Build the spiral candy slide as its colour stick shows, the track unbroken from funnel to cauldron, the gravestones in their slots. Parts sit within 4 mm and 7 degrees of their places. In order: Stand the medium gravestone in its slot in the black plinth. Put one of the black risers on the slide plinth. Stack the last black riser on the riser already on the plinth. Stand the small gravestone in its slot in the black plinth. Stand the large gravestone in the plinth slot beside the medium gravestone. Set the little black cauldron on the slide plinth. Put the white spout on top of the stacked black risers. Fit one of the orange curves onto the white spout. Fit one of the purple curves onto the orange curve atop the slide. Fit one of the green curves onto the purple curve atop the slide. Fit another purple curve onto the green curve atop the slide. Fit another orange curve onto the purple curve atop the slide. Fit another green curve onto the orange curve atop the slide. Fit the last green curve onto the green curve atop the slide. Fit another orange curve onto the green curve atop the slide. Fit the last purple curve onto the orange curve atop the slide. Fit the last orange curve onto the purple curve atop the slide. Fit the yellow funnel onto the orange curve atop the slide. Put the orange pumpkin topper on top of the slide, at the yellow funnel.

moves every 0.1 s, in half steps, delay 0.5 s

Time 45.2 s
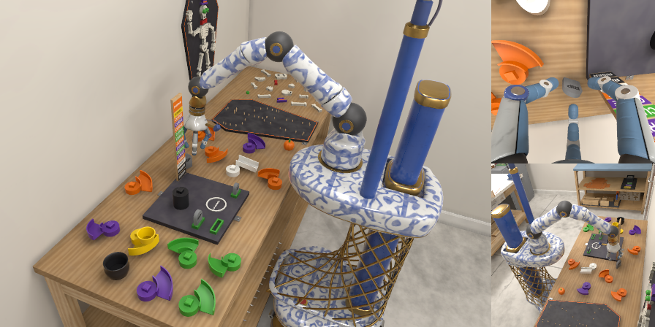C536 R458720582491599492419488443053t500466647i530517647m470518647e533613572

hold
hold
hold
R502506500t500505500i495497500m505497500
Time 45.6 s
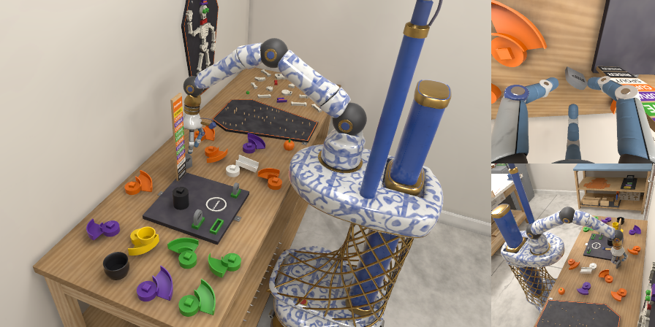C536 R454723587490599490426486434053t500466647i530517647m470518647e530620577

R502516502t500511500i490494500m510494500
R503526504t500512500i489494500m511493500
R502532502502502502500t500512500i489494500m511493500
R502536502t500512500i489494500m511493500
R500536500t500503499i496498498m505497498
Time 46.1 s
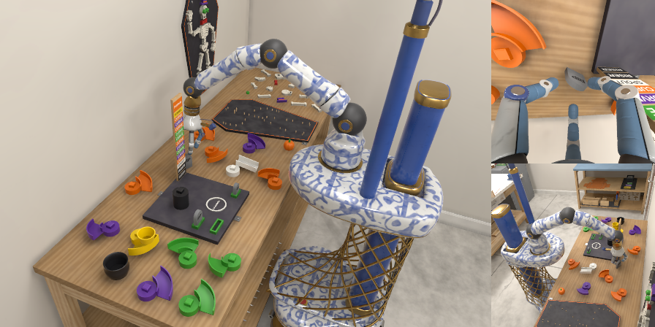C536 R454724587490599490426486435052t500466647i529517647m470517647e529621577

R500528500t500507497i491495495m509495495
R500520500t500503500i497498500m503499500
Rt500503499i496498499m505498499
Rt500505498i491496496m509495496
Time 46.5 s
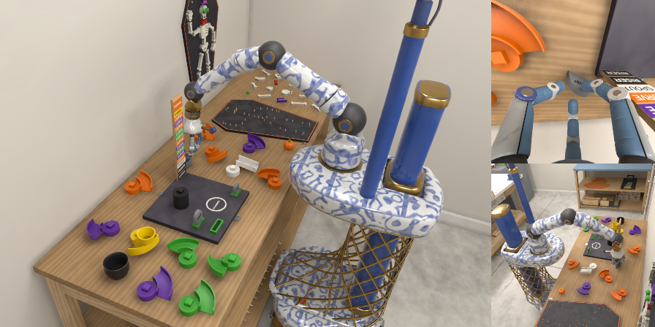C536 R455730587489599491425486435024t500480647i517510647m483510647e528624578

R500502500t500508496i487493493m513493492
hold
hold
Rt500506497i488495494
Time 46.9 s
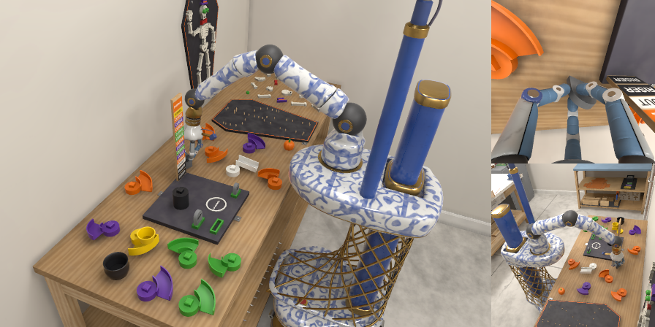C536 R455735587489599491425486435011t500487646i513507646m488507646e526626578

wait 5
R500488500
R502476500
R512466498m513495494
R527460493500498500500
R554454482500494500500
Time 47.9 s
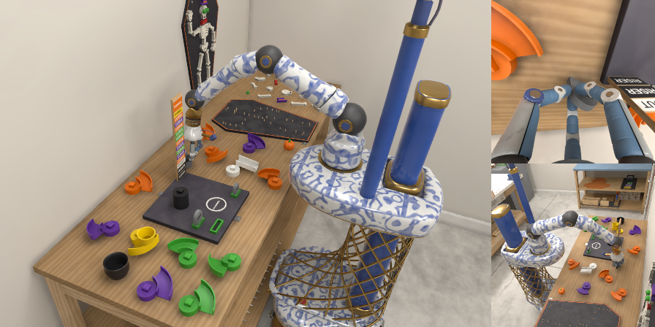C536 R455736587489599491425486435008t500489645i512505645m489505645e526627578

R580452469498492498500
R594454457498490498500
R598460446500488498500
R594468436500486498500
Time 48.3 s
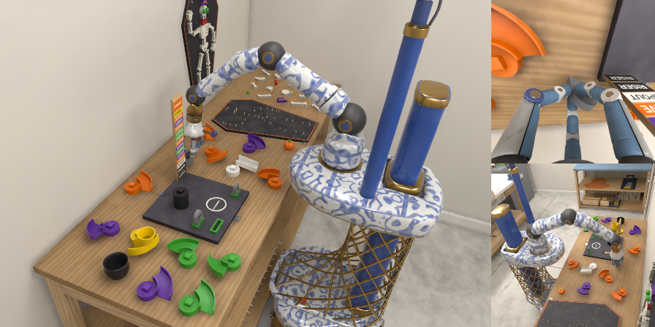C536 R456730587489599491425486435008t500489645i512505645m489505646e528623578

R586472425500486498500
R576478417500486498500
R566482407498484498500
R555486399498484498500
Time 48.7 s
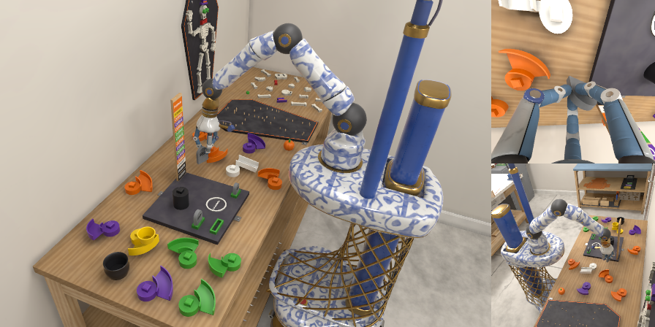C536 R476719577490599491431486429008t500489645i512505645m489505646e543603574

R540488395500484498500
R523494390500484498500
R508498387498484498500i487496493m513496493
R493504385498486498500
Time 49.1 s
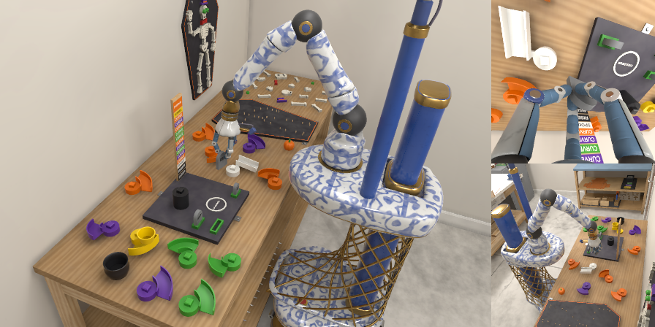C536 R493714559490599489439486422008t500489645i512505645m489505646e555592565

R481510386498486498500
R470516392500486500500
R461522399500488500500
R460528414498492500500
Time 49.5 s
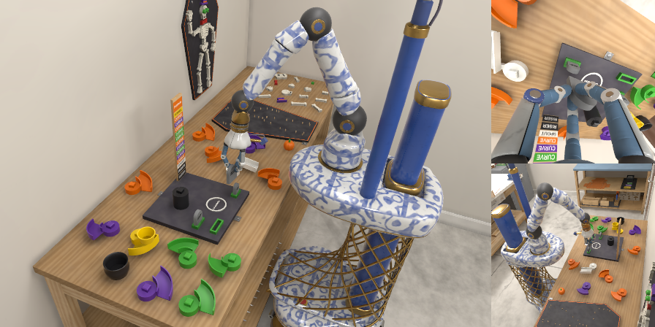C536 R499713535492599488448486415008t500489645i512506645m489505646e556589555

R464534433498494500500
R476530460498496502500
R486524480498498502500
R495518495
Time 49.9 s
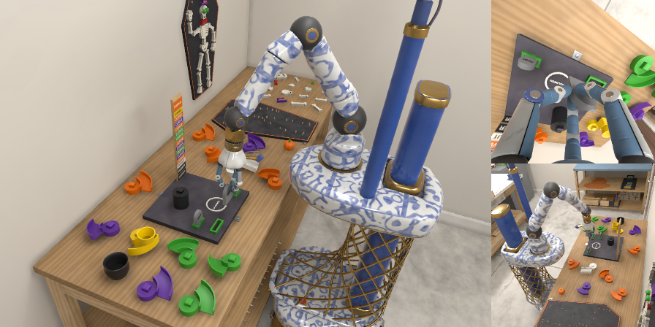C536 R493716510495599488457487411008t500489645i512506645m489506646e546595545

R498514500
R500506502
hold
hold
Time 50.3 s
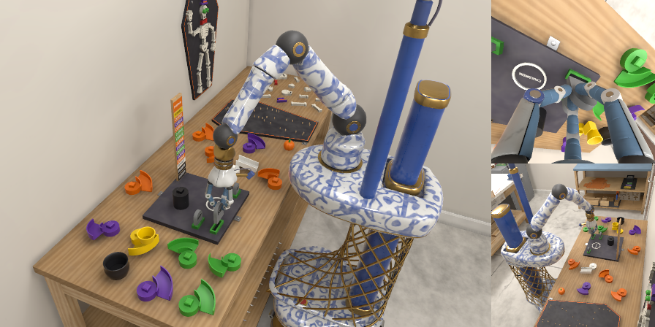C536 R487723500495599487460486409008t500489645i512506645m489506646e538602539

R500500500
hold
hold
hold
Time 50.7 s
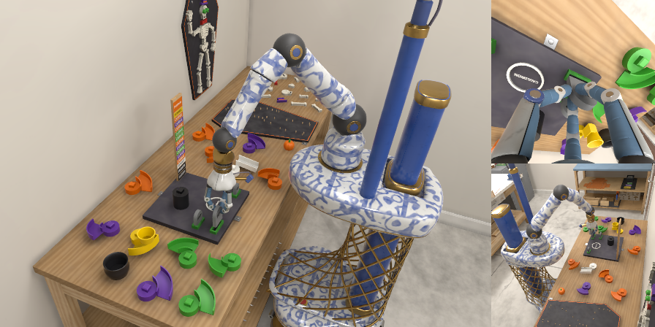C536 R487725500495599487460486409008t500489645i512506645m489506646e537603539

R498502498498500502500
R497506496
R497510496498500502500
R498512498499500504500
R500512500
R500510500
R500510500
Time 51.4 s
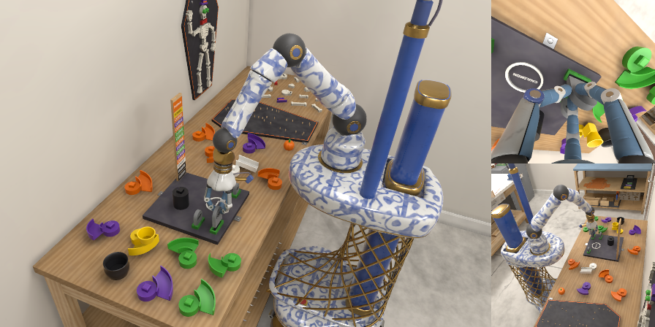C536 R487725499494599486460485409008t500489645i512506645m489506646e537603539

R500512500t500505497i487496493m514496492
R500512500
R500510500
R500506500
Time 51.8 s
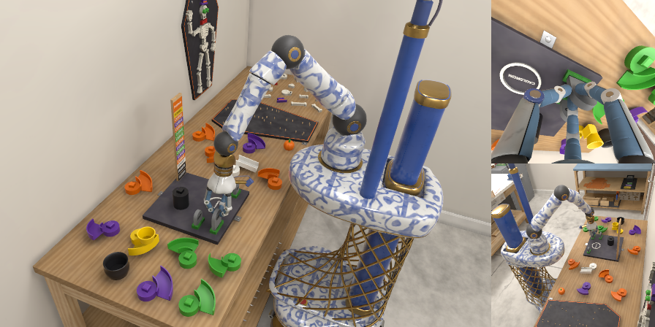C536 R486728499492599486461484410008t500489645i512506645m489506646e535605538

Rt500505498
R500502500
hold
hold
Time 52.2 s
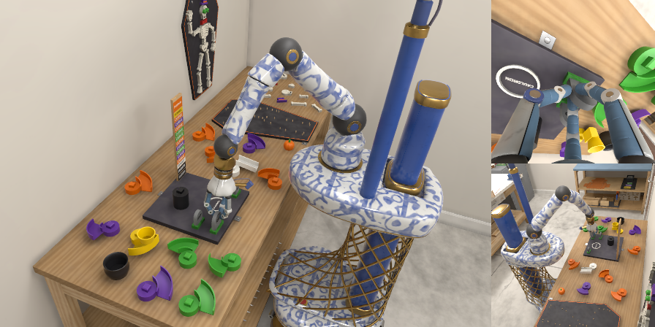C536 R486731499492599486461484410008t500489644i512506645m489506645e534606537

Rt500502499i493498497m507498497
R500500502t500499500i499500500m501500500
Ri501500500m499500500
R500500500t500498500i501501500m499501500
Rt500498500i501501500m499501500
Rt500497500i502501500m498501500
Rt500490501i508506500m491506500
R500498500t500484501i513509500m487508500
R500486500t500481502i516510501m484510501
R500472500t500481501i517510501m483510501
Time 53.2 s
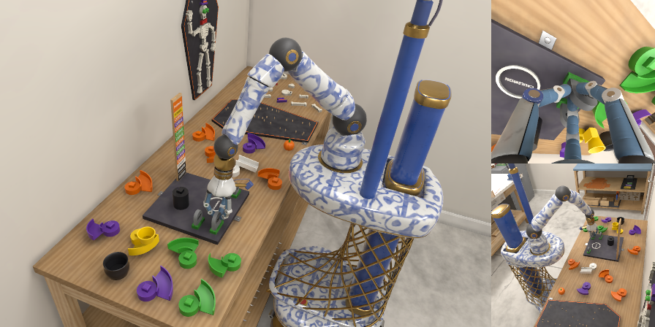C536 R486731499492599486461484410012t500487645i514506646m487506646e534606537

R500458502t500481500i517510500m483510500
R498450511502496498500t500481500i517510500m483510500
R484458537506488497500t500482500i516510500m484510500
R467472565509480496500t500486500i513508500m487508500
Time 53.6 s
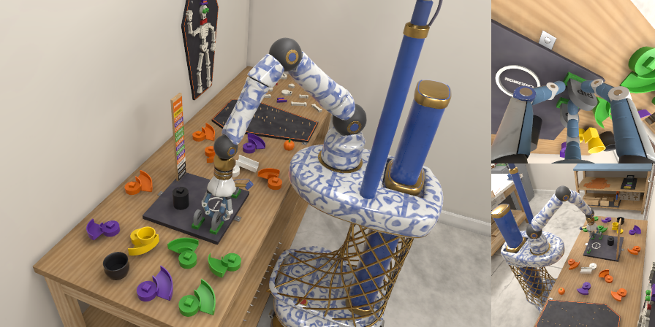C536 R486730499492599486461484410042t500471646i525514646m475514646e534605537

R462486580513474496500
R460494584515474495500
R467498573513478494500m498501500
R474500558509482494500
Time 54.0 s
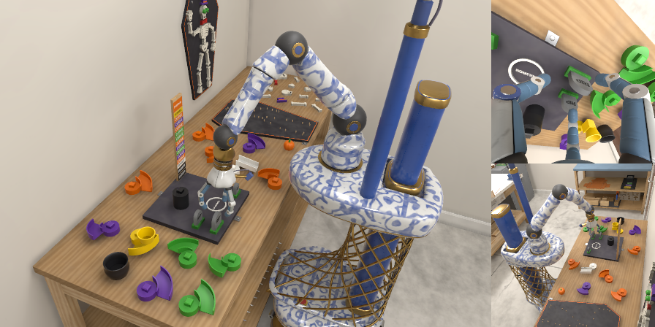C536 R485720503493599488464486408089t500447647i545526647m455526647e538601541

R484502537506488497500
R492500524504492499500
R496500511
R498500502
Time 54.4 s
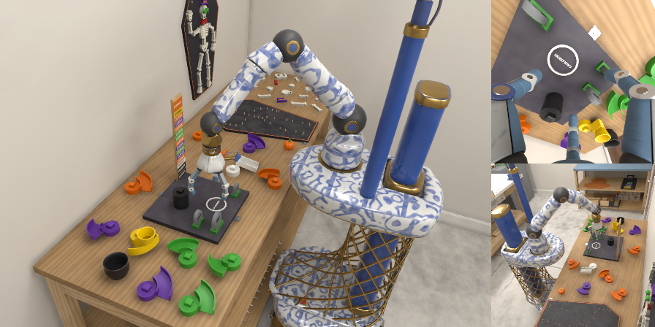C536 R477718521499600496482496402106t500439647i553531647m448530647e535604548

hold
hold
hold
B500503500
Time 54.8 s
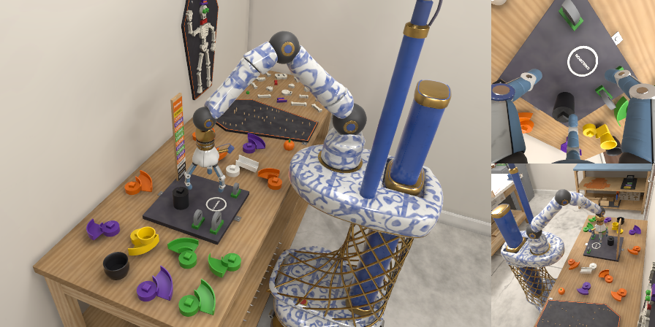C536 R474719527500600499489499401106t500439647i553531647m447531647e534606550

B500508500
B500513500
B500519500
B500524500
B500529500
B500533500
